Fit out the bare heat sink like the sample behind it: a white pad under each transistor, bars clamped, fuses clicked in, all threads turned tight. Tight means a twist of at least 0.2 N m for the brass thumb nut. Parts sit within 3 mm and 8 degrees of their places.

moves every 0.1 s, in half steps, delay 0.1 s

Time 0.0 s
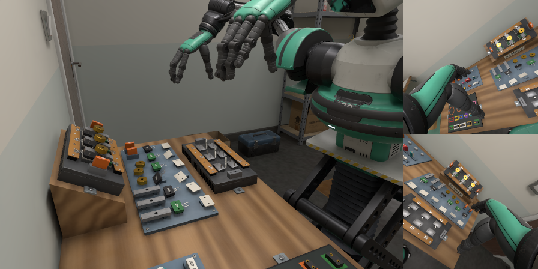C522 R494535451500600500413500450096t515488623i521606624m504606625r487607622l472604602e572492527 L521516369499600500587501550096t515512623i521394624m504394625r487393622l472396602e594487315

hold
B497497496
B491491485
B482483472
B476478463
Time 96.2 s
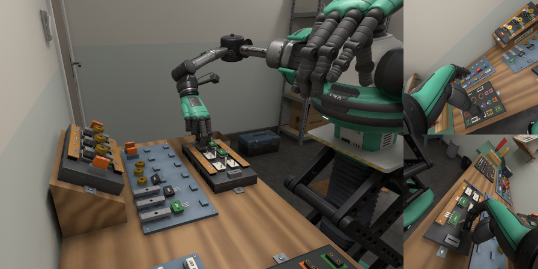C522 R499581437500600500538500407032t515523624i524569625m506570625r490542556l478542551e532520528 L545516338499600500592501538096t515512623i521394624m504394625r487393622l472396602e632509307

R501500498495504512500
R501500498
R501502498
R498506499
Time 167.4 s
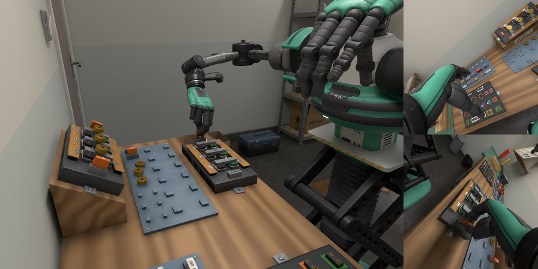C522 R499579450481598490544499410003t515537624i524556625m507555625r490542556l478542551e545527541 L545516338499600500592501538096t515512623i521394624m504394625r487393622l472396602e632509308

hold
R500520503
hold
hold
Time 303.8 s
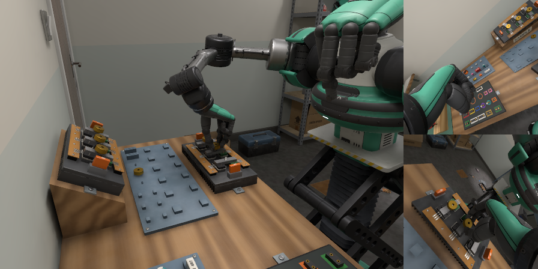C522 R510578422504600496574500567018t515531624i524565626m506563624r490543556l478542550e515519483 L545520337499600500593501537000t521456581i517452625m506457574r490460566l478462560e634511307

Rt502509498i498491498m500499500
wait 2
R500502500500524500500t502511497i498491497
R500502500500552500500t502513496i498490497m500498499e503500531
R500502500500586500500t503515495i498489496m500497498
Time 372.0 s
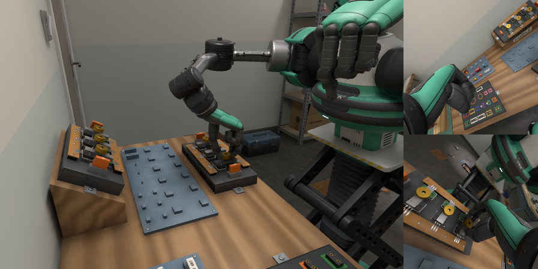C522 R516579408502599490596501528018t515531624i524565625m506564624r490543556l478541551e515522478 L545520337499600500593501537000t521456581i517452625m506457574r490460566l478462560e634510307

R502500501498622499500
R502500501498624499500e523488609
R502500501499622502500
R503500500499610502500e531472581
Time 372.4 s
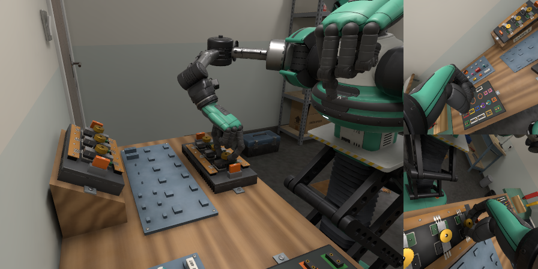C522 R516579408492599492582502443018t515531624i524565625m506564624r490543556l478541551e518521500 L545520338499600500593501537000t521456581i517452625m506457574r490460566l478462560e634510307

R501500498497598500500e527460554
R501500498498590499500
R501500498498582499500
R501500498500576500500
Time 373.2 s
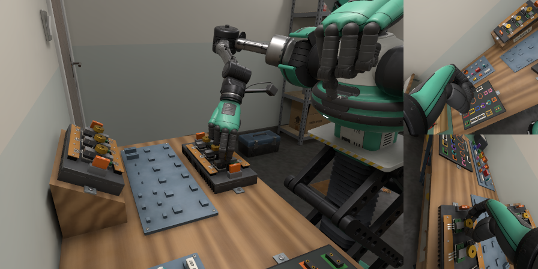C522 R516579408487599506470502405018t514531624i524565625m506564624r490543556l478541551e524512513 L545520337499600500593501537000t521456581i517452625m506457574r490460566l478462560e634510307

R498500499500610500500e472490416
R498500496500620503500
R497500497502624501500
R497500497500624500500e484502376
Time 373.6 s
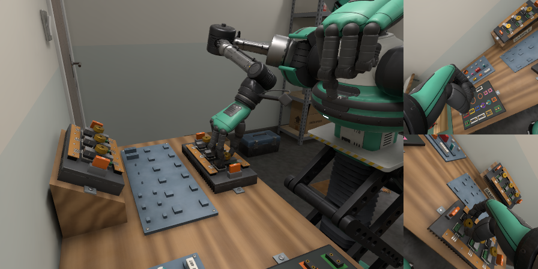C522 R516579408493599511411499454018t515531624i524565625m506564624r490543556l478541551e518511498 L545520337499600500593501537000t521456581i517452625m506457574r490460566l478462560e634510307

R498500499500624500500e498486378
R498500499503624500500e516450382
R497500500503624500500e531430392 Le499498502
R499500502500616500500t501509497i499496499m500496499e526458423
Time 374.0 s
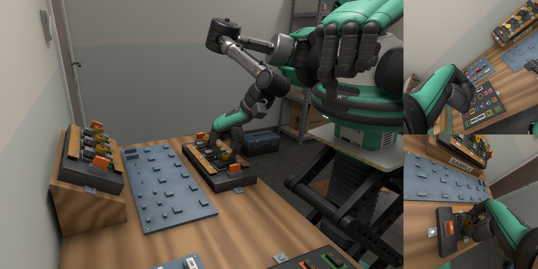C522 R516579407504599511408499540018t515531624i524565625m506564624r490543556l478541551e517507474 L545520337499600500593501537000t521456581i517452625m506457574r490460566l478462560e634510307

R499500502500592500500t500502500i500499500m500499500
R499500502497554503500t500499500i500501500m500501500
R502500504491498514500t500499500i500501500m500501500
R503500505487448518500t500499500i500503500m500502500e503468534
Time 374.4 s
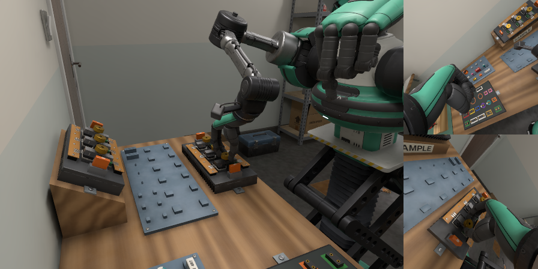C522 R516579407506600506442499581021t514529624i524565625m506565625r490543556l478541551e521503463 L545520337499600500593501537000t521456581i517452625m506457574r490460566l478462560e634510307

R503498503489408509500t501498500i500503500m500503500
R500498503496386502500i500502500e501468577
R500500503500378500500
R499500502500376500500t500498500m500501500r500499504l500499502e504488610
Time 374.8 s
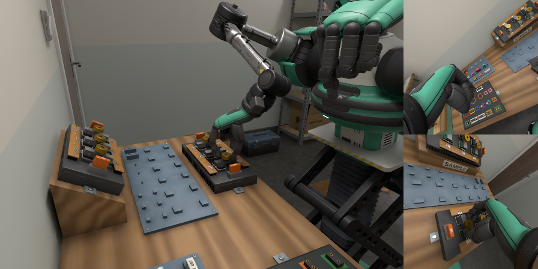C522 R516579408498600502404497528026t515527624i524568625m506568625r490543556l478541551e521497473 L545520337499600500593501537000t521456581i517452625m506457574r490460566l478462560e634510307

R500500500498376499500t500498500i500501500m500502500r500499503l501498505e510498621
R502498501498378499500t500498500r500498507l500499504
R502496501498384499500r500499504e521516612
R500498500497392500500t500499500l500500502e524508583
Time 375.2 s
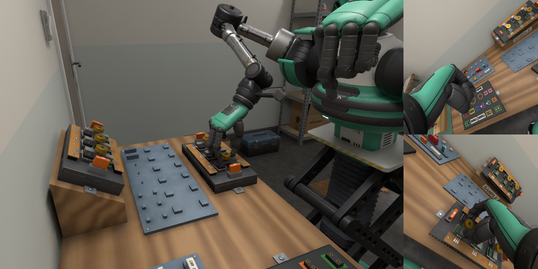C522 R516579408498600502417499444030t515525624i524569625m506570625r490541561l478540555e522496497 L545520337499600500593501537000t521456581i517452625m506457574r490460566l478462560e634510307

R498498499497410500500i500501500r500500502e521496549
R498498499498428499500r500500502
R496498499498438499500r500500502l500500502
R496498499497440500500r500500502e496532520
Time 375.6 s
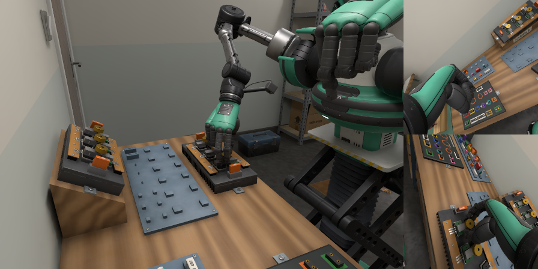C522 R516579408498600502465501406031t515524624i524570625m506570625r490541564l478540557e526496508 L545520337499600500593501537000t521456581i517452625m506457574r490460566l478462560e634510307

R497498500497436500500e486564522
R499498502498434499500l501500501e480586520
R497498500500432500500r500500501e481584507
R499502502500424500500e478586486
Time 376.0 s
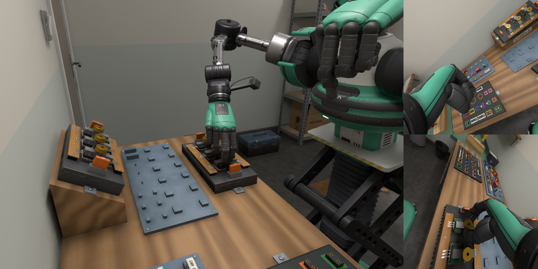C522 R515579408499600500510500400031t515524624i524570625m506570625r490541565l478540559e524507512 L545520338499600500593501537000t521456581i517452625m506457574r490460566l478462560e634510307

R500502500500404500500l500499501
R500500500500386500500
R500498497500376500500
R501500496500376500500
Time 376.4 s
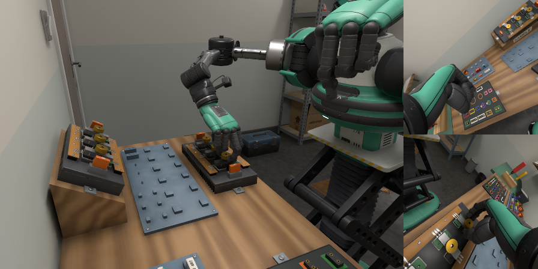C522 R516579408500600500573501432031t515524624i524570625m506570625r490540566l478539560e519521505 L545520338499600500593501537000t521456581i517452625m506457574r490460566l478462560e634510307

R503500497500376500500e482506385
R501500498500376500500t500503500i500497500m500497500
R501498498502376501500t500504500i500496500m500496500e501490391
R501500498502384501500e506480406
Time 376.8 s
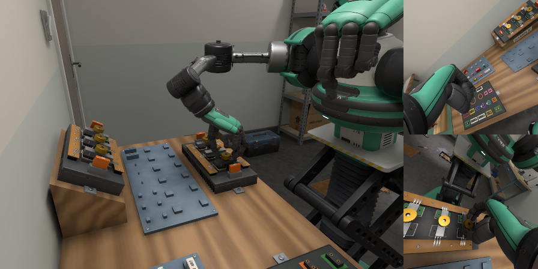C522 R516579408502600500599498514028t515526624i524569625m506568625r490540566l478539560e515524482 L545520337499600500593501537000t521456581i517452625m506457574r490460566l478462560e634510307

R498498499502408504500t500503500i500496500m500496500e508468431
R499500502502446504500t500501500i500501500m500501500
R499498502502500504500t500505499i499499500m500499500r500500499l501500499
R499500502502552501500t501510497i499496499m500497499r500500497l501500497
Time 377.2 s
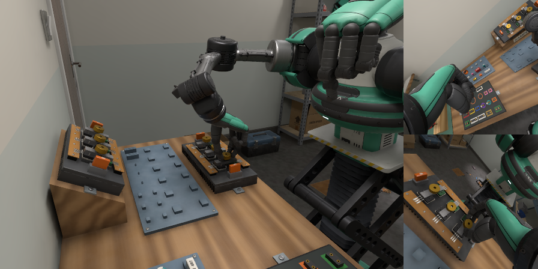C522 R516579407501600501578499562023t515528624i524566625m506566625r490540566l478539560e516520468 L545520337499600500593501537000t521456581i517452625m506457574r490460566l478462560e634510307

R499500502502592501500t501515496i499494499m500494498
R497500503502614501500t502514496i499494498m500495498r500500497l501500497e495508587
R499498504499622502500t503515496i499493498m500494498r500500497l501501497
R500498503499624502500i499492498e510494618
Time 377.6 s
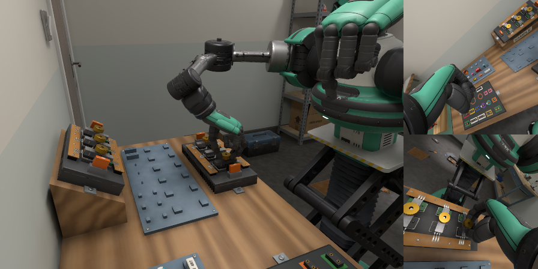C522 R516579407500600501600500501018t513531623i523565625m506563624r490540563l479539556e515522479 L545520337499600500593501537000t521456581i517452625m506457574r490460566l478462560e634510307

R502500504500626500500t504514496r500500497l500500498
R502500504500624500500r500500497l500500498e526482608
R502500504497620500500t505515496l500500498
R503498503497612500500r500501497l500501498e532468577
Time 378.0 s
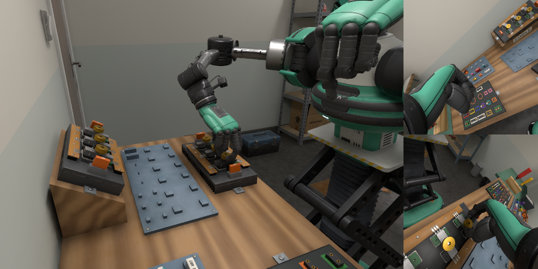C522 R515579408499600501564502423018t513531623i524564625m506563624r490540559l479539553e518520502 L545520337499600500593501537000t521456581i517452625m506457574r490460566l478462560e634510307

R503498503497598500500
R503498500497584500500
R503500500499578502500
R504500501500578500500r499501499l500501499
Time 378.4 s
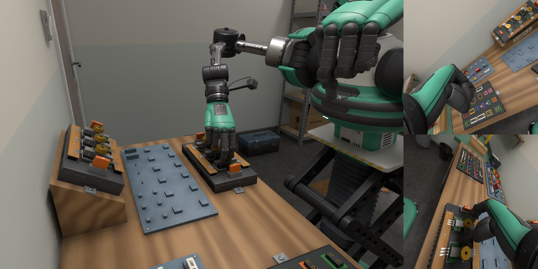C522 R515579408498600501495501400018t514531624i524565625m507562624r490541557l479540552e524513515 L545520338499600500593501537000t521456581i517452625m506457574r490460566l478462560e634510307

R504500501500578500500e500496497 Le500500500
R504500498499578502500
R504500498500586503500r500502499l500501500
R503498497500598503500
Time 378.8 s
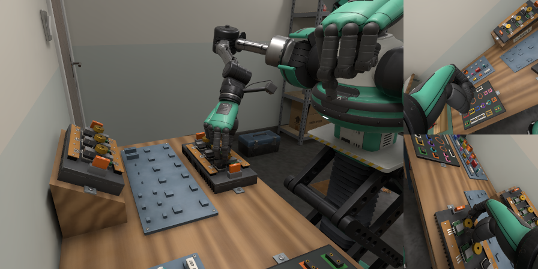C522 R515579408498600501448499415018t514531624i524565625m507562624r490542556l478541551e524512514 L545520338499600500593501537000t521456581i517452625m506457574r490460566l478462560e634510307

R503500497499608502500e470490409
R501500496499616502500
R501498496500622503500e475494369
R500498494500624503500
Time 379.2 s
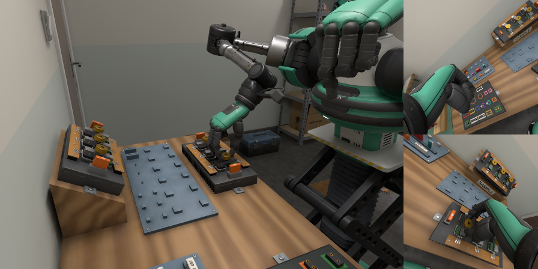C522 R516579408498600500403498477018t514531624i524564625m506562624r490543556l478542551e518511498 L545520338499600499593501537000t521456581i517452625m506457574r490460566l478462560e634510307

R500500494502624501500e499478377
R500500497502624501500t506516495m499496499e520440381
R500498497502614501500e534424395 Le502498501
R500498497502592501500e533440423 Le498506499
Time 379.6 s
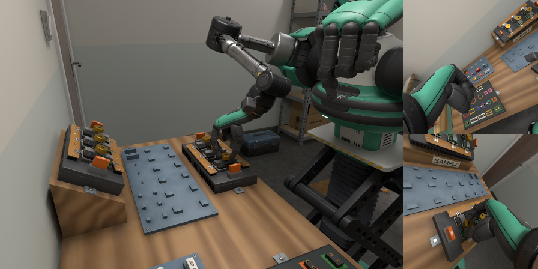C522 R516579408499600501420498560018t514530624i524564625m506562624r490543556l478542551e518506473 L545520338499600499593501537000t521456581i517452625m506457574r490460566l478462560e634510307

R497498497500560503500e522472453
R496498499500530503500
hold
hold
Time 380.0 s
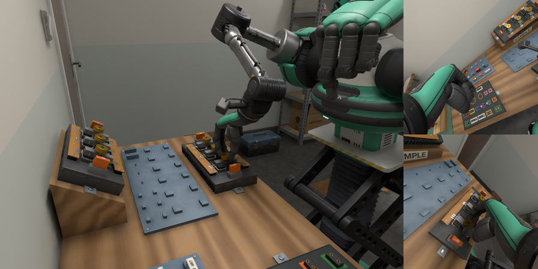C522 R517579407498600502447497585018t515531624i524565625m505562625r490543556l478542551e522499462 L545520337499600500593501537000t521456581i517452625m506457574r490460566l478462560e634511307

R496500499500500500500
Rt504514496i499490497
hold
R497498500499488502500t502508498i499495499m500498499
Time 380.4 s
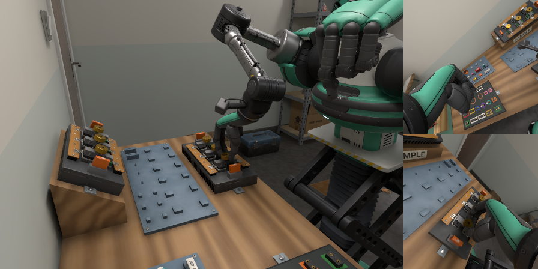C522 R517579407499600502447497585018t515531624i524565625m505562625r490543556l478542551e522499462 L545520337499600500593501537000t521456581i517452625m506457574r490460566l478462560e634511307

R497498500499466502500t500501500i499500500m500499500
R494500500499436502500t500499500i500501500m500501500e504476527
R494500500500404500500t500499500i500502500m500502500
R497498500500384500500t500499500i500502500m500503500e500470578
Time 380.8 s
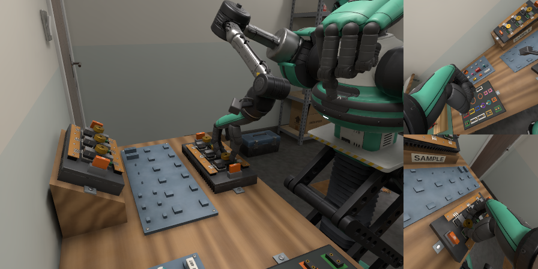C522 R516579407498600502423497564021t515529624i524566625m505563625r490543556l478542551e522497465 L545520337499600500593501537000t521456581i517452625m506457574r490460566l478462560e634511307

R499500502500378500500t500499500i500503500m500503500
R500500503500376500500t500497499m500504500e504486610
R502500504500376500500
R502498501498380499500m500501500e515508622
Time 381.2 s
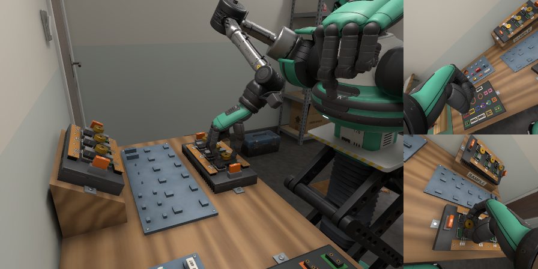C522 R515579407497600502402498481027t515526624i524569625m505567625r490543556l478542551e522492483 L545520337499600500593501537000t521456581i517452625m506457574r490460566l478462560e634510307

R502500501498386499500t500499500m500501500r500498502l500499502
R500498500497394500500t500499501m501501500r500499504l500499503e524502580
R499498502497414500500r500498507l501498505
R498498499498432499500m501501500l501499503e516482519
